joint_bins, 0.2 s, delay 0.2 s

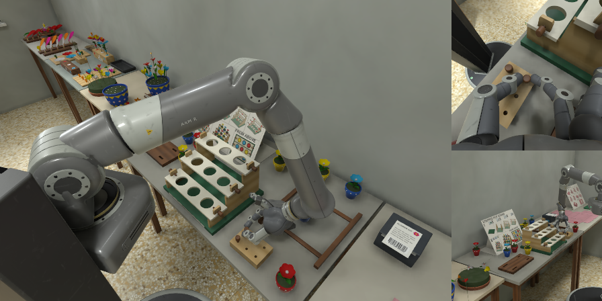R joints 47 74 -15 88 16 81 -114, 333 -276 58, -3 71 -71, 100 5 0, 13, tips 0 -19 176, 30 125 157, 0 17 179, -30 125 157. Torso joints 927. Base. Camera -200 -419 856, 72 28 -63, 31 -95 -6

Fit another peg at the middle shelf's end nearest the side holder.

128 127 128 129 128 128 128 0 128 130 127 128 124 130 128 126 127 128 124 131 128 128 128 128
